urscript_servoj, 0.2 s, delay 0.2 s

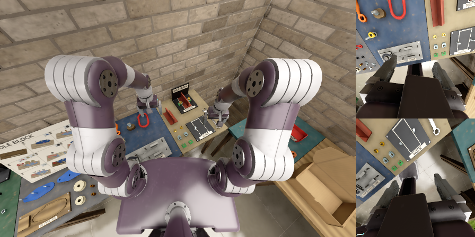R joints 4 6 24 119 0 31 -4, 356 -210 286, 0 0 -100, 0 -100 0, 94. L joints -7 13 14 111 1 43 12, 401 142 327, -1 -1 -100, 9 -100 1, 94. Torso joints 871. Base. Camera 11 -2 883, 53 -1 -85, -2 -100 0
servoj([0.0703, 0.1057, 0.4107, 2.0759, 0.0029, 0.5490, -0.0736]) # right
rq_move(0) # right
servoj([-0.1291, 0.2203, 0.2382, 1.9383, 0.0175, 0.7546, 0.2033]) # left
rq_move(0) # left
set_torso([0.871])
set_base([0.000, 0.000, 0.0000])

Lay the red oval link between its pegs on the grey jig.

servoj([0.0700, 0.1048, 0.4106, 2.0768, 0.0020, 0.5497, -0.0726]) # right
servoj([0.0399, 0.4741, 0.2254, 1.6897, 0.0002, 0.7634, 0.1516]) # left
set_base([0.000, 0.000, -0.0005])
